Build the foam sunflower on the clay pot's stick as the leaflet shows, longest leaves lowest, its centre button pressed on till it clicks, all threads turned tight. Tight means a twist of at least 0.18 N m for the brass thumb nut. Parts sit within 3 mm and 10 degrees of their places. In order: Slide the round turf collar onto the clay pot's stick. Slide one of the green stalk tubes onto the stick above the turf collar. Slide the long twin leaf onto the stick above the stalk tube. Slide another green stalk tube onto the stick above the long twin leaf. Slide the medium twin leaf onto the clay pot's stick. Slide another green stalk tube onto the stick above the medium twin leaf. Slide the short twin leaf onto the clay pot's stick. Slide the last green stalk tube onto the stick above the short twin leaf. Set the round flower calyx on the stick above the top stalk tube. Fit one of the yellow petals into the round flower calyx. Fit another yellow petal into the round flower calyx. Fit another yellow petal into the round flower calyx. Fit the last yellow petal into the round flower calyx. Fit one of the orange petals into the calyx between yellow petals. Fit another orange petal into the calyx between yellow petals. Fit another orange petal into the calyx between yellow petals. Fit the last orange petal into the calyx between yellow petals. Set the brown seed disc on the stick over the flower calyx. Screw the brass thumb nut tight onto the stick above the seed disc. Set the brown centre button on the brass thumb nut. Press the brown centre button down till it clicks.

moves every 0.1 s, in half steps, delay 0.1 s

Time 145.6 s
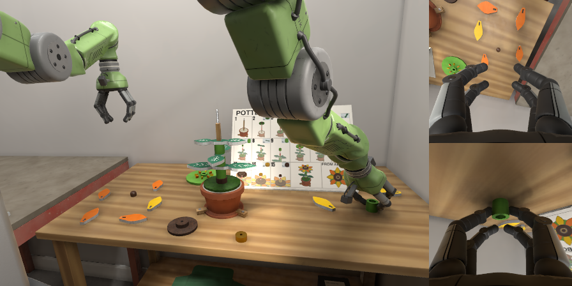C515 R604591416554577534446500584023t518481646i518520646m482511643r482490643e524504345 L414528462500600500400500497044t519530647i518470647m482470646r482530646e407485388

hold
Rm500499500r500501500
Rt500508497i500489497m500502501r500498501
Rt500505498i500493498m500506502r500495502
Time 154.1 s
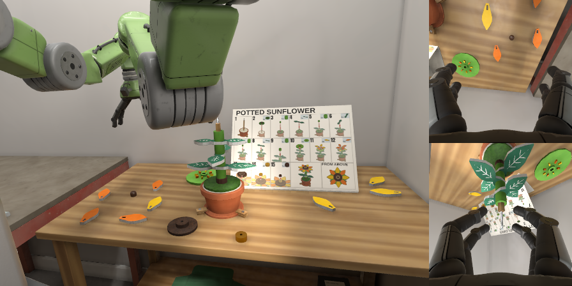C515 R489521423553577536446499584045t518470647i518531647m482530647r482471646e485502336 L433536471501599510401500513126t519587638i518417641m482417640r482584641e414490392

R569456487490502516500 L601542545520526495500r500504498
R591472490486502518500 L601542545521526492500
R600488492487500519500 L601542545521526492500
R599504493487500519500 L600540543521526492500
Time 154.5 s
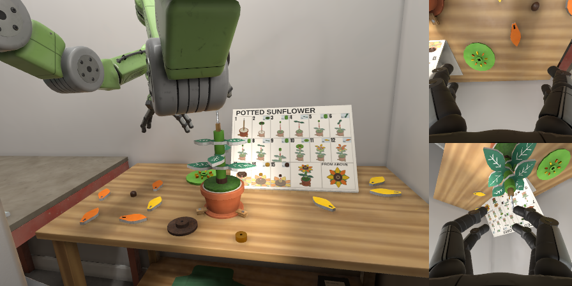C515 R500513421545584530446499584045t518470647i518531647m482530647r482470646e489498337 L453545482507597521405500531126t519586638i518413639m482413638r482587639e421491396

R596514492487502519500 L596538543518526491500
R596520492486502518500 L588536540517524490500
R599522493487500519500 L572528535515520490500
R600526492487500519500 L556522524513514494500
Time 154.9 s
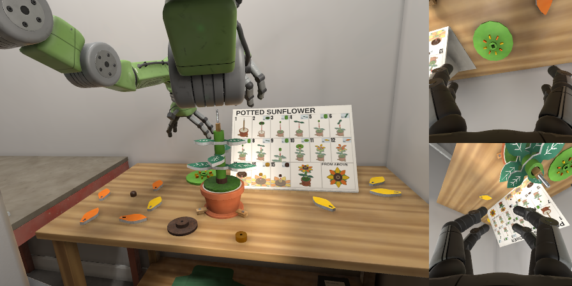C515 R520515419533592522447499585045t518470647i518531647m482530647r482470646e496497339 L473554491516594530412500547126t519587638i518413639m482413638r482587639e429489403

R605526492487500519500 L534512515509508496500
R607526492487500519500 L515504504
R604524491487500519500
R596522492489502519500
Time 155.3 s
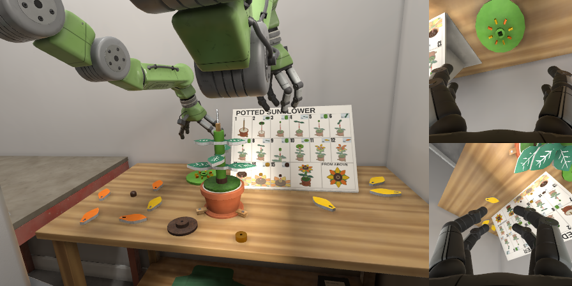C515 R541521418518598512447499585045t518470647i518531647m482530647r482470646e506495345 L481557495521592534415500553126t519587638i518413639m482413638r482587639e432486406

R588520494490502516500
R579520494490500516500
R568518494491500513500
R557514495494500510500
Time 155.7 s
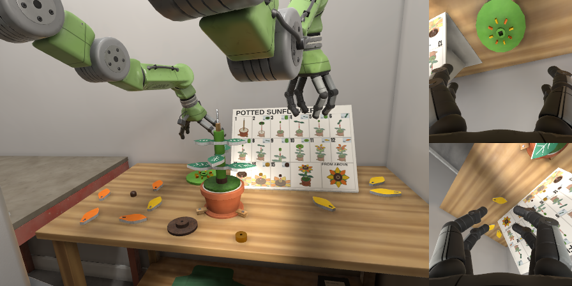C515 R559526417505600504447499585045t518470647i518531647m482530647r482470646e518490352 L481557495522591534415500553126t519587638i518413639m482413638r482587639e432486406

R538508495496500506500
R516500497
hold
hold
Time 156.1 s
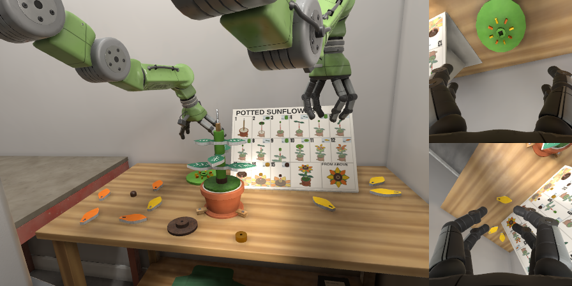C515 R568529416499600500447499585045t518470647i518531647m482530647r482470646e525486355 L481557495521591534415500553126t519587638i518413639m482413638r482587639e432486406

hold
hold
hold
R498500501
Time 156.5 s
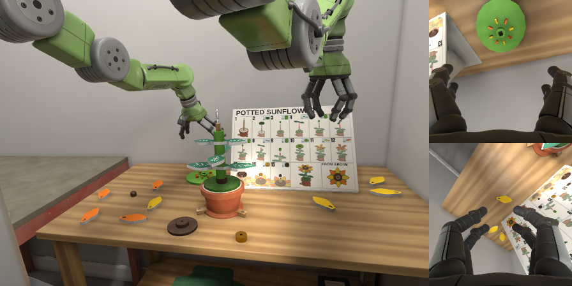C515 R568528416500600500447499585045t518470647i518531647m482530647r482470646e525487355 L481557495522591534415500553126t519587638i518413639m482413638r482587639e432486406

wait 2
R496498497
hold
Re501492502 Le503504505
R497506499e501498502 L499506498e503512505
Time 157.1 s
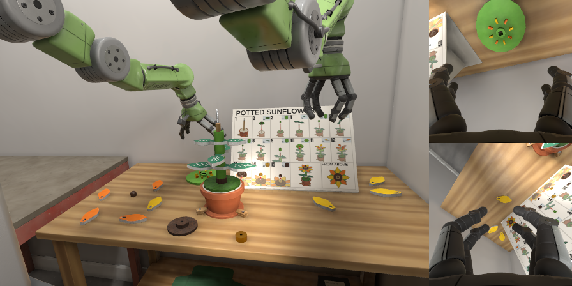C515 R568529417500600500447499585045t518470647i518531647m482530647r482470646e525487355 L481557495522591534415500553126t519587638i518413639m482413638r482587639e432486406

R497520499e501516502 L498522496e503522505
R499536498e502534504 L499536498e503524507
R499542498e501538502 L497542499e503528507
R499540498e501536502 L497538499e503530505
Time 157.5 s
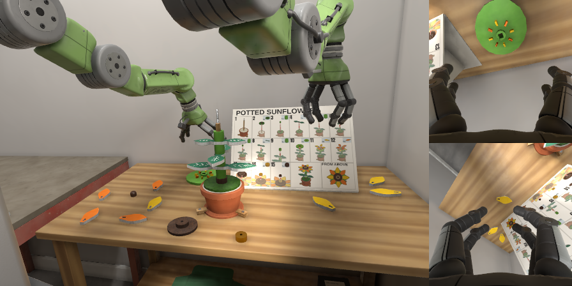C515 R568533417500600500447500585045t518470647i518531647m482530647r482470646e524490355 L481561495521591534415500553126t519587638i518413639m482413638r482587639e432491406

R496534497e501534502 L496534497e502530504
R496528497e502530504 L498528496e502528504
R498528496e502530504 L498528496e503526505
R499526498e503528505 L499526498e503526505
